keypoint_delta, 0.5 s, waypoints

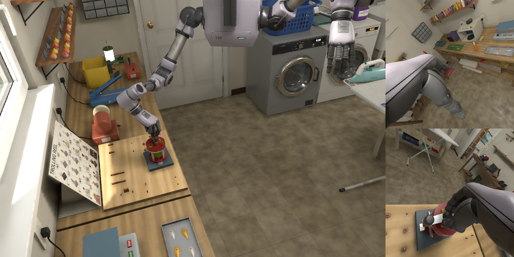R -269 945 1283, 0 100 0, 94 0 -34, 20, tips 15 28 124, 22 62 125, 5 63 125, -11 40 66, -27 38 59. L 446 492 1017, 0 100 0, 24 0 97, 96, tips 15 12 123, 26 -105 124, 5 -106 125, -16 -106 122, -40 -102 103. Base. Camera 1127, -4 59 81, 100 7 0

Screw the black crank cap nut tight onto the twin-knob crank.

R500501499524499503476499497t501518495i499489497m500491497r500500497l500500498 B500500500
